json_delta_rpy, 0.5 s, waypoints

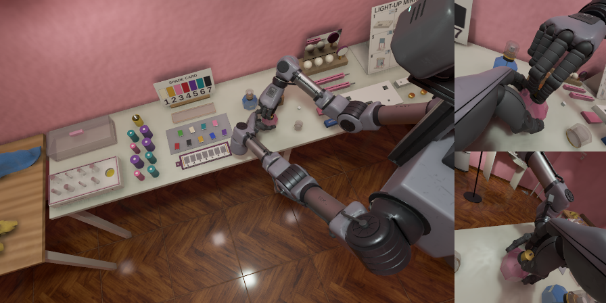R 567 -100 84, -1 10 -99, -7 99 10, 21, tips 15 29 124, 22 66 125, 5 64 126, -11 40 66, -27 38 59. L 569 -100 37, -41 -78 -47, -89 46 0, 61, tips 15 -8 124, 24 -85 126, 5 -84 125, -12 -43 55, -28 -40 51. Base. Camera 164 462 1148, 36 -26 -90, -72 -69 -9

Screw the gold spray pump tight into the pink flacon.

{"right": {"position": {"x": 1.4, "y": 0.1, "z": 2.2}, "rotation": {"roll": 0.1, "pitch": -0.2, "yaw": 17.2}, "grip": 0.03, "thumb": {"thumb_x": 2.0, "thumb_y": 22.1, "thumb_z": -7.2}, "index": {"index_x": -1.1, "index_y": -10.1, "index_z": -2.6}, "middle": {"middle_x": 0.0, "middle_y": -8.4, "middle_z": -4.6}, "ring": {"ring_x": 0.0, "ring_y": 0.0, "ring_z": -3.0}, "little": {"little_x": 0.0, "little_y": 0.0, "little_z": -3.4}}, "left": {"position": {"x": 1.2, "y": 0.0, "z": 0.1}, "rotation": {"roll": 0.1, "pitch": 0.0, "yaw": 0.0}, "grip": 0.48, "thumb": {"thumb_x": 1.9, "thumb_y": -23.7, "thumb_z": -3.0}, "index": {"index_x": 1.0, "index_y": 9.9, "index_z": -0.2}, "middle": {"middle_x": -2.0, "middle_y": 11.3, "middle_z": -2.0}, "ring": {"ring_x": 0.1, "ring_y": 0.0, "ring_z": -0.1}, "little": {"little_x": 0.2, "little_y": -0.1, "little_z": 0.0}}, "base": {"forward": 0.1, "left": 0.1, "turn_left": 0.0}}
